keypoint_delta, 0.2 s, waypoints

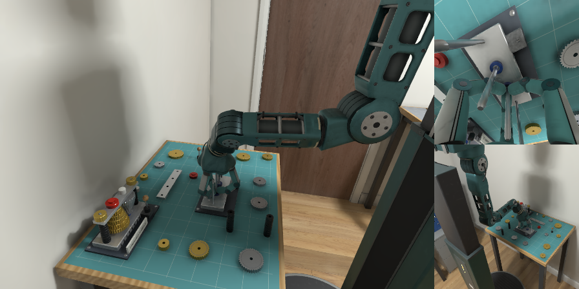R 6 439 537, -1 100 1, 40 2 -92, 6, tips 0 -11 132, 10 6 132, -9 5 132. Base. Camera 461, 1 47 88, 100 -3 0

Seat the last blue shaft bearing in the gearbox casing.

R501509500501501503504500495t500497504i501501504m499501503 B500500500
